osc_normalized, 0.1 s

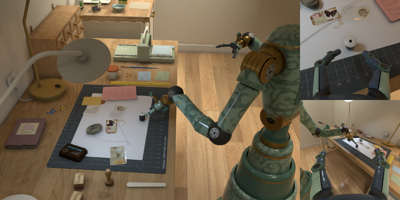R 356 -65 245, -2 100 -7, 98 3 17, 83, tips 0 -50 96, 0 49 97. L 418 349 63, 63 30 -72, 43 -90 0, 39, tips 0 28 96, 0 -21 97. Camera -513 1136 940, 63 -54 -56, -65 -76 0

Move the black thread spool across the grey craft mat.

[0.000, 0.000, 0.000, 0.000, 0.000, 0.000, -1.00, 0.000, 0.000, 0.000, 0.000, 0.000, 0.000, 0.034, 0.013, -0.040, 0.000, 0.000, 0.000, 0.26, 0.000, -0.014, 0.000, 0.000, 0.011, 0.001]
